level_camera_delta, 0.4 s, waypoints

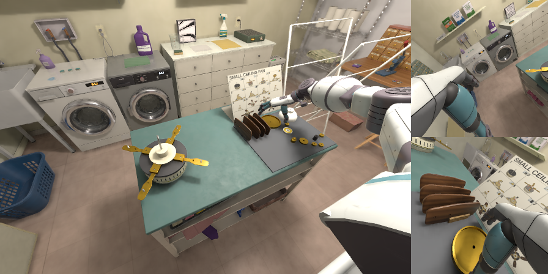R 430 630 784, -2 100 1, -87 -3 49, 119, tips 21 -23 146, 30 139 148, 6 140 149. L -591 127 58, 0 100 0, 42 0 -91, 119, tips 21 14 152, 30 -130 154, 6 -130 154. Base. Head -25 46. Camera 684, 0 72 69, 100 0 0

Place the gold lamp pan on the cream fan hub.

R500530499500501499499t500499500i500500500m500500500 L500500500 B500500500 E500500
